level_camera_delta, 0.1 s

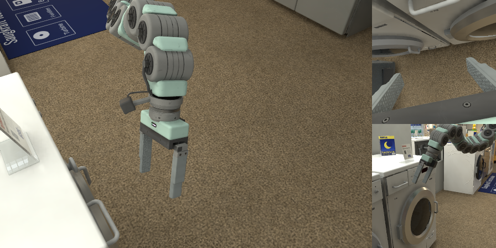R -58 590 409, -10 89 -44, -61 29 74, 110. Camera 1384, 0 72 70, 100 0 0

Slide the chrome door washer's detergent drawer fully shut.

done
